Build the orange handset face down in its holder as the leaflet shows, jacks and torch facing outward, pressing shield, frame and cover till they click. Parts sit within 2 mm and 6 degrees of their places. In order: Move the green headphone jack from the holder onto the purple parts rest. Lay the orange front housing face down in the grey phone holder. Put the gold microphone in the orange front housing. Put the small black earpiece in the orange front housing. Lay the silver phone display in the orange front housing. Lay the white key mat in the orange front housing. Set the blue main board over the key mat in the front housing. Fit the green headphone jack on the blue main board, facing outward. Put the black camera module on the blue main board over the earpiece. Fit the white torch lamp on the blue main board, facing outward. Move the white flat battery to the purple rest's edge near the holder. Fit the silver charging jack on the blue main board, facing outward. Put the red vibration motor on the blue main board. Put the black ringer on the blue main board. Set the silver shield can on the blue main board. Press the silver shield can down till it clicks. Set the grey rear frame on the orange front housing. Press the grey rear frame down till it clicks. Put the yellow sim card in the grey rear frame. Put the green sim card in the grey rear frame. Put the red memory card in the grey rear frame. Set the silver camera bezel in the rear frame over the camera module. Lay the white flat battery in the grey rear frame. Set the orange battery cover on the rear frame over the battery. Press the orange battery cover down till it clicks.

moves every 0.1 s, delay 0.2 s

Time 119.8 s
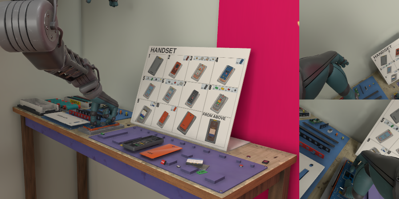C510 R458569515493599508573499569013t517527607i518566608m507545564r490542556e438492408 L453462549499600500428499430096t515512623i521394624m504394625r487393622e394409612

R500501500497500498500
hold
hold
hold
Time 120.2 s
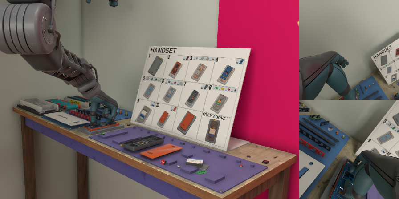C510 R458569516498600503573499569013t517527607i518566608m507545564r490542556e436493410 L453462549499600500428499430096t515512623i521394624m504394625r487393622e394409612

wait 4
R500501499500500499500t500503499i500497499
Rt499500500i500499500
Rt500498500i500502500
hold
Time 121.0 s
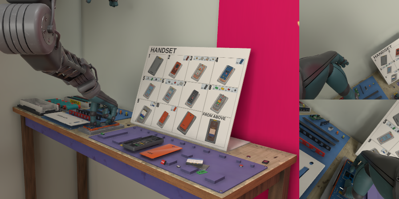C510 R458569515499600503573499569013t517527607i517566608m507545564r490542556e436493410 L453462549499600500428499430096t515512623i521394624m504394625r487393622e394409612

Rt500498500
R500500500
R500499500i500501500
R500496500
R500492500m500499502r500499502
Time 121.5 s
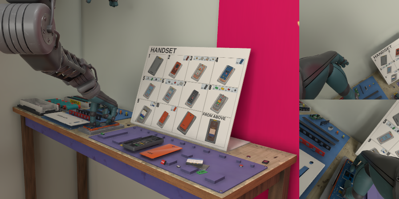C510 R458570515499600503573499569016t517525606i518567607m507545564r490542556e436493410 L453462549499600500428499430096t515512623i521394624m504394625r487393622e394409612

R501486501m500499505r500499505
R501487501m500500506r500499506
R500493500m500500506r500499506
Rm500500505r500499505
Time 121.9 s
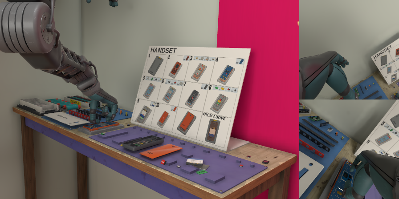C510 R459566515499600503573499569016t517525607i518568607m507544566r490541558e436492409 L453462549499600500428499430096t515512623i521394624m504394625r487393622e394409612

Rm500499504
Rr500500502
hold
hold
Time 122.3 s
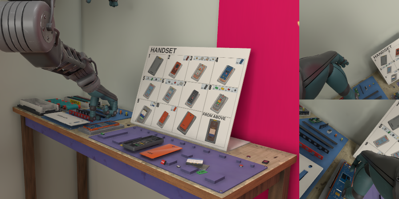C510 R459565515499600503573499569016t517525607i518568607m507543573r490540565e436492408 L453462549499600500428499430096t515512623i521394624m504394625r487393622e394409612

R500499501
hold
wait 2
R503497484500501500500t500505500i500496501
R507494466500502499500e506478472
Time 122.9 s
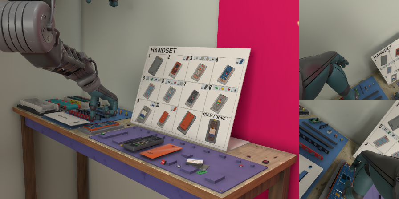C510 R459564515499600503573499569016t517525607i518568607m507543574r490540566e436492408 L453462549499600500428499430096t515512623i521394624m504394625r487393622e394409612

R510498450501502497500i500495500e506468463
R511504447501502497500t500502500i500495500
R508510455501502498500t500502500
R506511467500502498500t500498500i500499500
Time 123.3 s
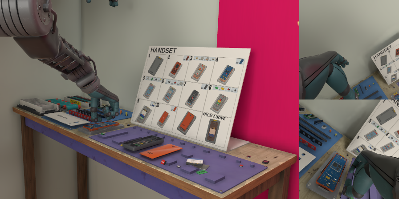C510 R462563501501600504574497567009t517530607i518563608m507543574r490540566e438484399 L453462549499600500428499430096t515512623i521394624m504394625r487393622e394409612

R503508483t501501499i501497499m500500499r500500499
Rt500503500i500500499m500501501r500500501
R501501500t500502499i500498499m500501500r499500500
Rt500502500i500501500m500500501r500500501
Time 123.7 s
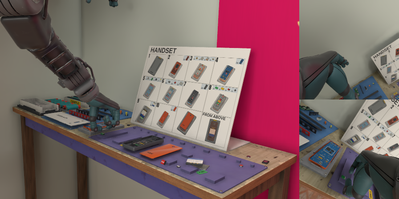C510 R464567489503600504576495565006t517530606i518560608m507543573r490540565e437476391 L453462549499600500428499430096t515512623i521394624m504394625r487393622e394409612

R499501501t500501499i500498499r500500499
R497504504t501503499i501497499m500500498r500500497
R495508506500501500500t500500501i500501501m499500500r500501500
R496509505t500500501r500500501
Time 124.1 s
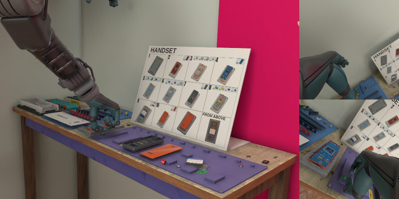C510 R464567490503600504576495565003t517533606i518559607m507543574r490540566e437476391 L453462549499600500428499430096t515512623i521394624m504394625r487393622e394409612

R498507502
R500503500
hold
hold
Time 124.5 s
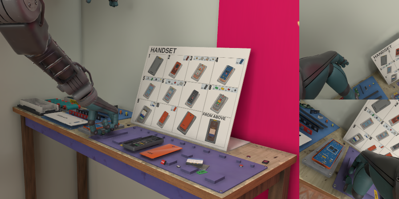C510 R463570491503600504576495565003t518534606i518561608m506543574r490540566e434479394 L453462549499600500428499430096t515512623i521394624m504394625r487393622e394409612

Rt500505500i500495500
hold
Ri500495500
Ri501494500
Ri501494499
